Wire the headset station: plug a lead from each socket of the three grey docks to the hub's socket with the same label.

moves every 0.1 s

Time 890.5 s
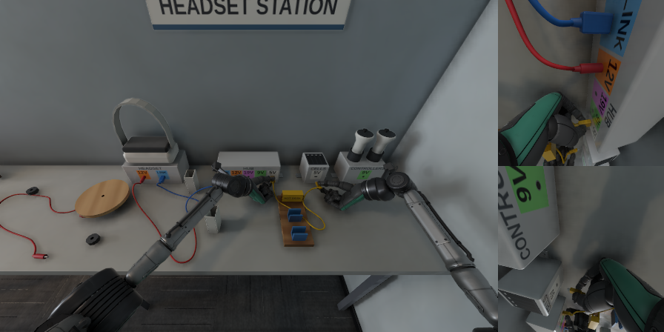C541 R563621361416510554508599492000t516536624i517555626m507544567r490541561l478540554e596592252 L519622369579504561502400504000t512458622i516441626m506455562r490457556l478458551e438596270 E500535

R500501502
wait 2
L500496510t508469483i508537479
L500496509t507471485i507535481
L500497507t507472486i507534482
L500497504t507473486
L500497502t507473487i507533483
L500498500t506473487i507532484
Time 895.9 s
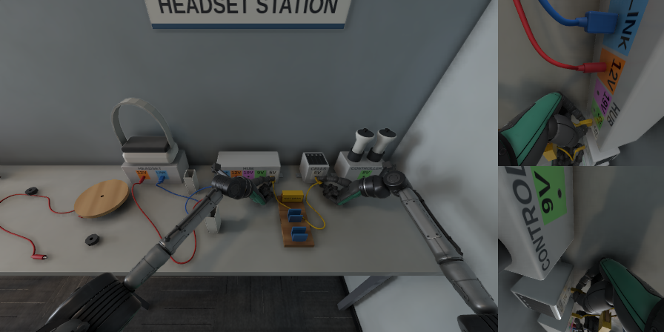C541 R564621367418505556505600498000t516538624i517555625m507545564r490543557l478542552e593592255 L519621367579503562502400503000t514459623i516442626m506455562r490457556l478458551e437597267 E500535

R498495506t504529487i505472485
R497494509t504528487
R496494510i506471484r500501499
R495494511t503528487i506471485m500501499
R496495510
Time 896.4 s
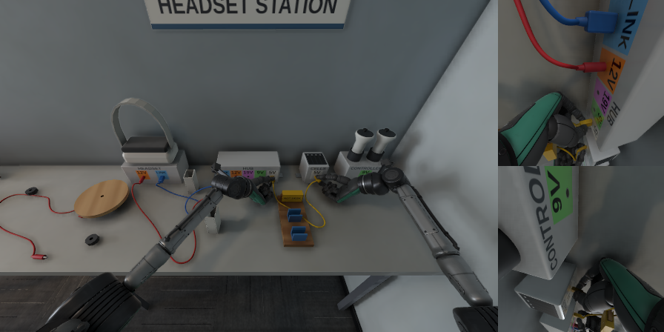C541 R564620369417506556505600497000t515540623i516556625m507545563r490543556l478541551e592592257 L519621367578503562502400503000t514459623i516442626m506455562r490457556l478458551e437597267 E500535

R497494508
R497494507
hold
hold
hold
R497494506
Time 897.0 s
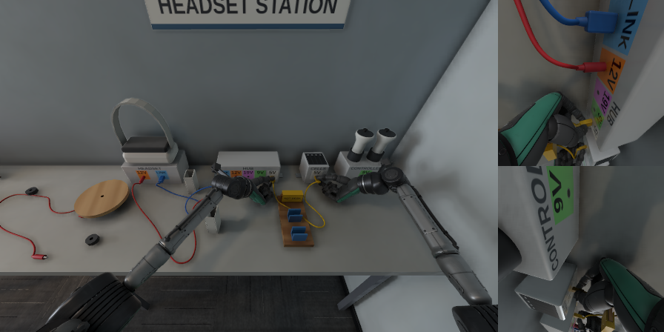C541 R564620369417506556505600497000t514541623i516557626m507546563r490543556l478541551e592591257 L519621367578503562502400503000t514459623i516442626m506455562r490457556l478458551e437597267 E500535

R497495504
R498496502 Lt499474487
R498497500
R498498499
R498498499
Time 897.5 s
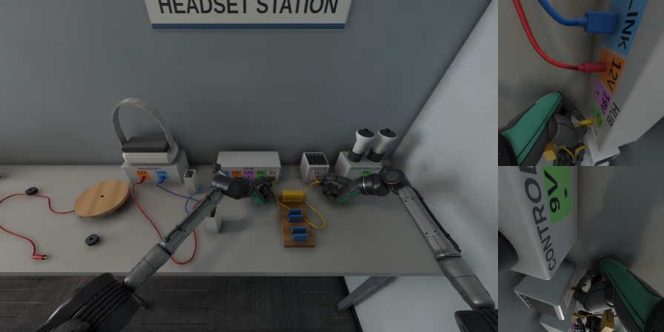C541 R564621368418505557505600498000t515540623i516556626m507546563r490543556l478541551e592592256 L519621367579503562502400503000t513459623i516442626m506455562r490457556l478458551e437597267 E500535

R498498499
hold
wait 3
Rt501514495i503484494 Lt499486495i503517494
Rt499500500i500499500 Lt500499500i500501500
Rt500499500i500501500 Lt500501500i500499500
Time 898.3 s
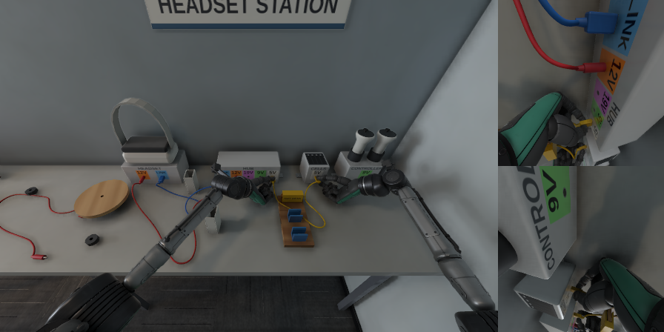C541 R564620368418505557505600499000t516539624i516558626m507546563r490543556l478541551e592592255 L519621367579503562502400503000t514460624i516440626m506455562r490457556l478458551e437597267 E500535

Rt500499500i500501500 Lt500502500i500499500
Rt500498499i500501499 Lt500502499i500499499
Rt500497499i500501499 Lt500503499i500499499
Rt500493500i499505499m500498503r500498503l500499502 Lt500507500i499495499m500501504r500502503l500502502
Ri499505499m500499504r500499503l501497503 Lt501508501r500501503l501502503
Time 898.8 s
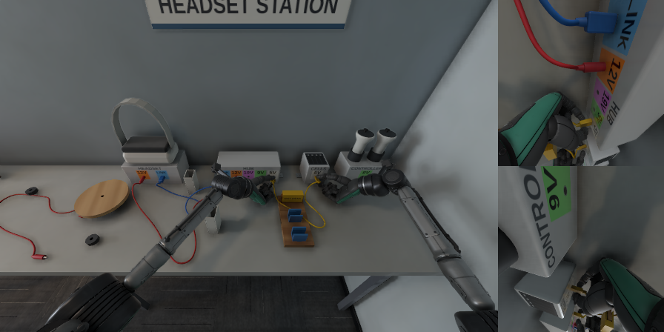C541 R564620368418505556505600499004t516534623i516562625m507544564r490542558l478541552e592592256 L519621367579503562502400503004t514466623i516436625m507456564r490458557l478459552e437597267 E500535

Ri499504500m500499507r500498506l501498505 Li499498500m500501508r500502506l501502506
Rt499497501i499501500m500500504 Lt501503501m500500505r500500504
Lt501502501m500500503r500501503l500501503
Ri500499500m499500502r500500502l500500502 Li500501500m500500502r500500502l500500502
Ri500499500m499501503r500500502 L500500500i500501500m500500502r500500502l500500502
R501500500m500500502r500500502l500500502 Lr500500502
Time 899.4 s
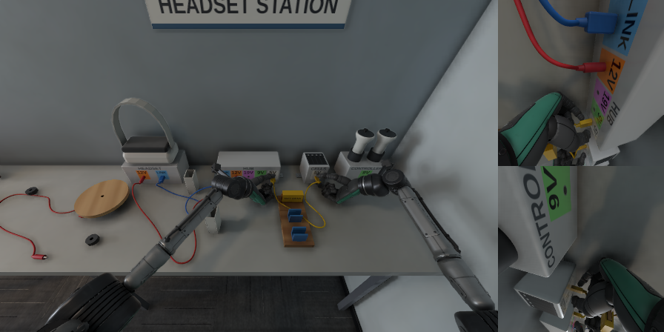C541 R564620368418505556505600499010t515530624i515565625m506544571r490541564l478539558e592592256 L519621367579503562502400503010t515471624i515435625m507457571r490459564l479461558e437597267 E500535

R503500499m500500502r500500502 L498500499m500500502r500500502
R506499497m500500502l501500501 L495499497m500500502l500500501
R510497494r500499501 L491498493r500501501
R514495491m500500502 L487496490m499500501r500501501
R515486489 L485486488
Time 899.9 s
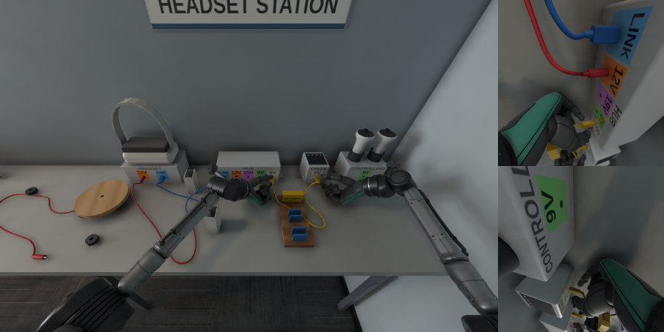C541 R567620366418505557505600499010t515530624i515564625m506544573r490540566l479539559e594592254 L517621365579503562502400503010t515471624i515435625m507457573r490459566l478461560e434598265 E500535

R514472489500499500500 L486470489e493505491
R507462489501497498500 L485458490501502501500e495503494
R500463486502495495500 L482452490501503503500e498501497
R492469482503492491500 L477451489502505505500e491497502
R487475479504489488500 L473452488502506507500
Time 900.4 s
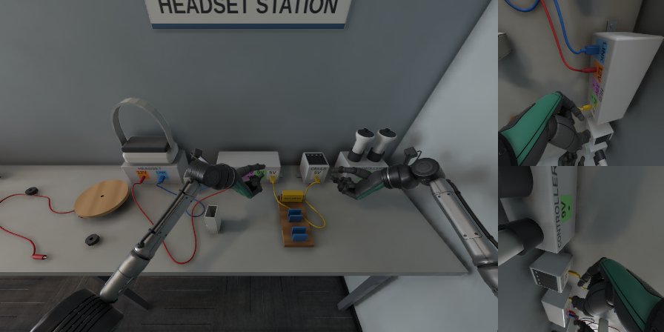C541 R570604359415509552512599501009t515530624i515564625m506544574r490540566l479539559e601588249 L507602359581505559505400502010t515471624i515435625m506457574r490460566l478461560e430599262 E500535

R484479479505487487500 L469459487503508508500
R485481480505487487500 L467468486503509510500
R486481480505487486500 L464479485504511511500
R486481480506487486500 L461489483504512513500
R484481480506487487500 L458496482504513514500
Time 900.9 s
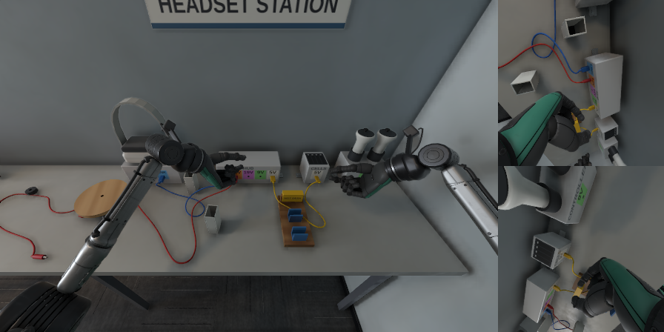C541 R563596349410525536531594513009t515530624i515564625m506544574r490540566l479539559e607583246 L492588352586515548520402495010t515471624i515435625m506457574r490460566l478461560e417594263 E500535

R483480479505488487500 L457498482504513514500
R484481480504489488500 L456499482504513514500e464484487
R488485484503491491500 L455499480504513513500e463483484
R493490490502494495500 L459498481504511512500
R496496495 L468499485503508509500
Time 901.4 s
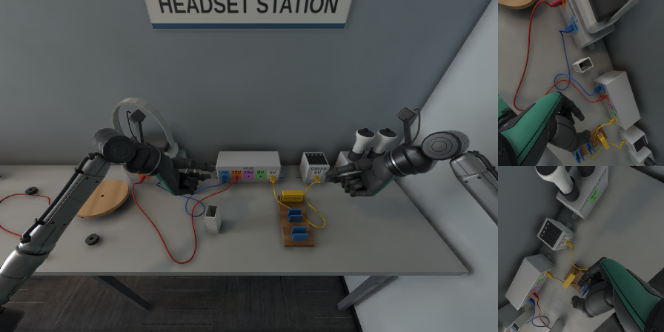C541 R556588339412541522546585527009t515530624i515564625m506544574r490540566l479539559e611579246 L469588341589535530542411480010t515471624i515435625m506457574r490460566l478461560e400587256 E500535

L480498492501505506500
R500500500500500500500 L491500497
hold
hold
hold
hold
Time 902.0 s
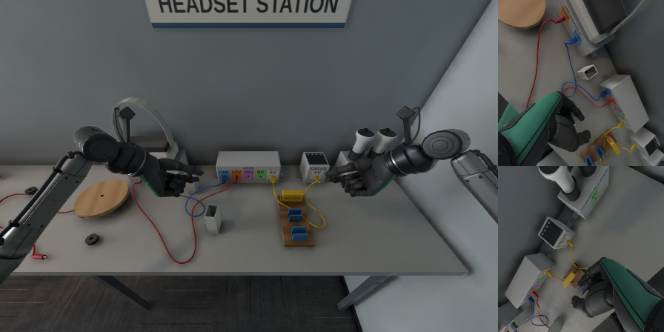C541 R555588339412542521546584527009t515530624i515564625m506544574r490540566l479539559e611579246 L464588339588540526545414478010t515471624i515435625m506457574r490460566l478461560e396585254 E500535

B500503500
B500507500
B500512500
L498500499 B500517500
B500523500
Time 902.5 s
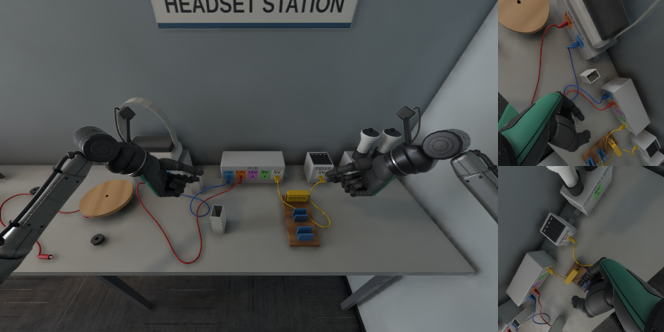C541 R555588339411541521546584527009t515530624i515564625m506544574r490540566l479539559e612579246 L464588339588540526546414478010t515471624i515435625m506457574r490460566l478461560e397585254 E500535

B500528500
B500533500
B500537501
B500542501
B499546500
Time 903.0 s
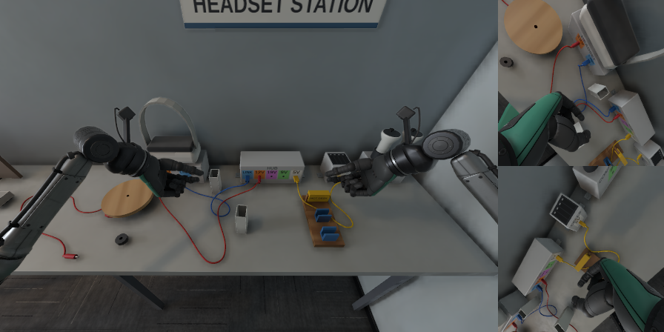C541 R555588339411541521546584527009t515530624i515564625m506544574r490540566l479539559e613579246 L464588339588540526546414478010t515471624i515435625m506457574r490460566l478461560e398585254 E500535

B499550500
B500554500
B500557501
B500560500
B499563501
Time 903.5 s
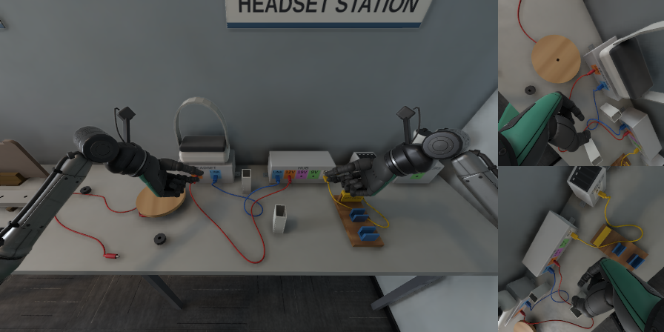C541 R555588339412541521546584527009t515530624i515564625m506544574r490540566l479539559e611579246 L464588338588540526545414478010t515471624i515435625m506457574r490460566l478461560e396585254 E500535

B500566500
B500568501
B500569500
B499570501
B499571500
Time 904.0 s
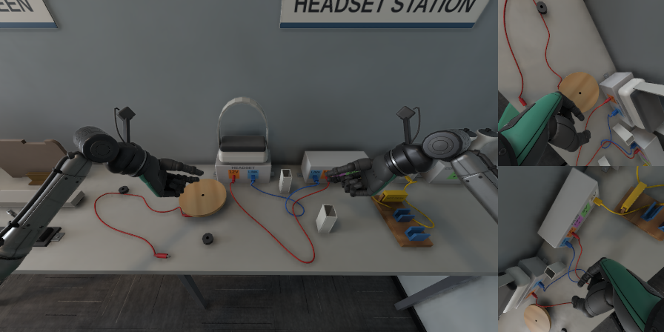C541 R555588339412542521546584527009t515530624i515564625m506544574r490540566l479539559e611579246 L464588338588540526545414478010t515471624i515435625m506457574r490460566l478461560e396585254 E500535

B500571501
B500572500
B500571501
B499571500
B500569501
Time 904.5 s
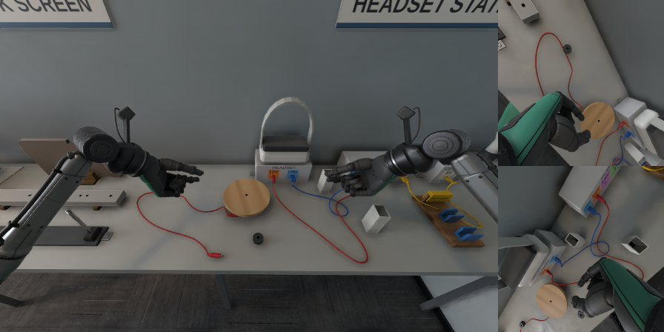C541 R555588339412542521546584527009t515530624i515564625m506544574r490540566l479539559e615579246 L464588338588540526545414478010t515471624i515435625m506457574r490460566l478461560e400585254 E500535

B500568500
B500566501
B499564500
B499562500
B500559500
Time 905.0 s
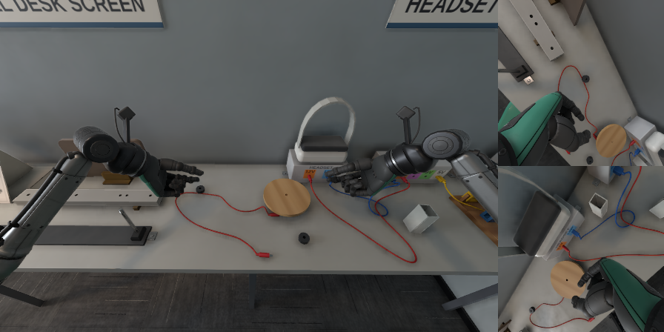C541 R555588339412542521546584527009t515530624i515564625m506544574r490540566l479539559e614579246 L464588339588540526545414478010t515471624i515435625m506457574r490460566l478461560e399585254 E500535

B500555501
B500551501
B500547500
B500544500
B500539500
